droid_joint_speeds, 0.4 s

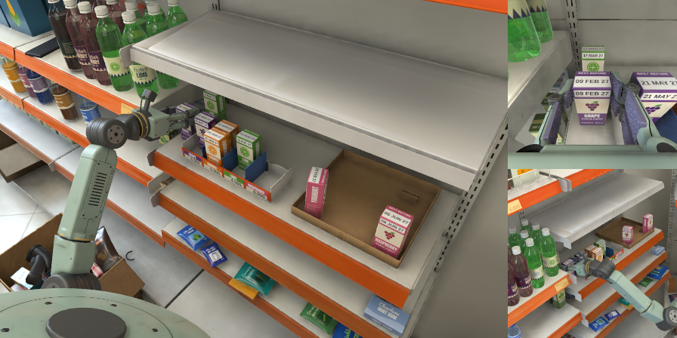R joints -69 86 49 82 83 60 15, 875 227 854, 87 -40 -30, -42 -91 0, 51. Torso joints 282. Base. Camera 70 -172 1417, 72 19 -67, 22 -97 -4

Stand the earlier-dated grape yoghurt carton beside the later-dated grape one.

[-0.01, 0.07, -0.05, -0.02, -0.04, 0.05, -0.03, 0.59, 0.000, 0.000, 0.000, 0.000]
